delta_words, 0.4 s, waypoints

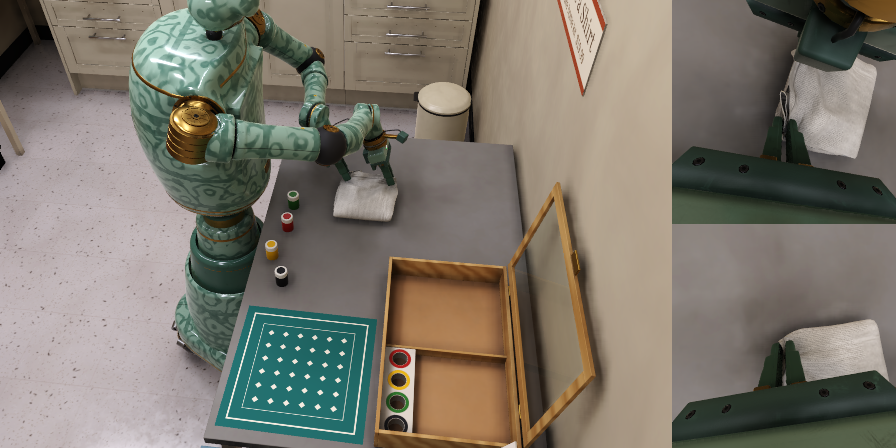R 146 1225 1355, 36 91 -21, -15 -17 -97, 7. L 18 1223 1375, 43 88 -18, -7 -17 -98, 8. Base. Camera 1261, -1 72 69, 100 1 0

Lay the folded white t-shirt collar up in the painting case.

R left 5 up 132 near 60 tipaway 1 cw 3 tipright 1 open 1 L left 6 up 132 near 55 tipaway 1 cw 3 tipright 1 close 1 B500500500
